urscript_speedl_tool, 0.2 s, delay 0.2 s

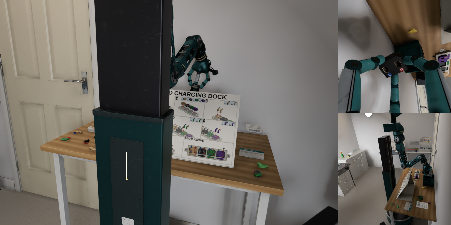R 149 190 1222, -15 94 30, -95 -6 -30, 45, tips 0 -33 152, 25 15 152, -26 15 152. Base. Camera 446, 1 27 96, 100 -3 0

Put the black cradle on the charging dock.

speedl(in_tool([-0.201, 0.180, -0.048, 0.00, 0.01, -1.04]), a=5)
rq_move(202)
set_thumb([0.000, 0.000, 0.000])
set_index([0.000, 0.000, 0.000])
set_middle([0.000, 0.000, 0.000])
set_base([0.000, 0.000, 0.00])
